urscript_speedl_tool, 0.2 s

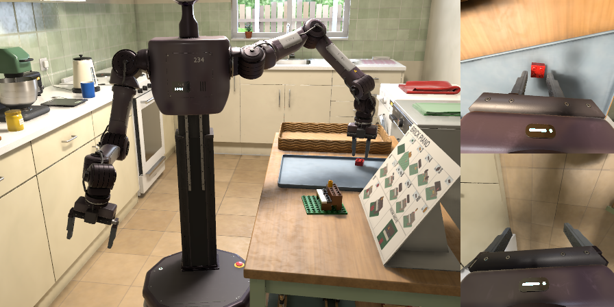R -424 639 1099, -27 96 0, 96 27 -1, 110. L 521 570 1629, 0 100 0, 90 0 -43, 39. Base. Camera 623, -1 33 95, 100 2 0

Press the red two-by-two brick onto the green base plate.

speedl(in_tool([0.000, 0.000, 0.000, 0.00, 0.00, 0.00]), a=5) # right
rq_move(0) # right
speedl(in_tool([0.002, 0.004, 0.047, 0.01, 0.00, 0.02]), a=5) # left
rq_move(164) # left
set_base([0.000, 0.000, 0.00])
